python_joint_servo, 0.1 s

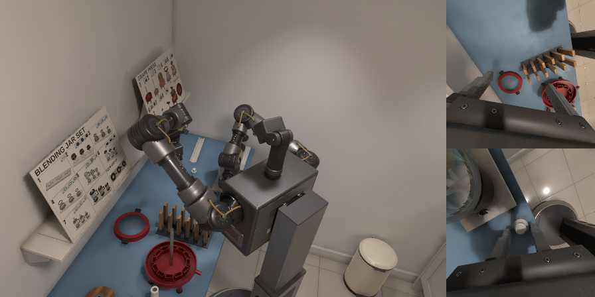R joints 100 2 -128 127 -63 -11 100, 364 -138 43, 5 -16 -99, -95 -33 0, 41. L joints 135 20 -117 108 -67 37 -98, 481 160 341, -1 0 -100, -100 5 1, 110. Torso joints 784. Base. Camera -522 870 1364, 56 -57 -60, -65 -75 10
right.servo_j([1.743, 0.037, -2.237, 2.211, -1.097, -0.196, 1.741])
right.gripper.move(0.041)
left.servo_j([2.348, 0.350, -2.043, 1.885, -1.178, 0.639, -1.705])
left.gripper.move(0.110)
torso.move(0.784)
base.move(0.000, 0.000, 0.000)

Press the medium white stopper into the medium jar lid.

right.servo_j([1.697, 0.053, -2.232, 2.189, -1.122, -0.225, 1.720])
left.servo_j([2.348, 0.349, -2.043, 1.884, -1.178, 0.640, -1.705])
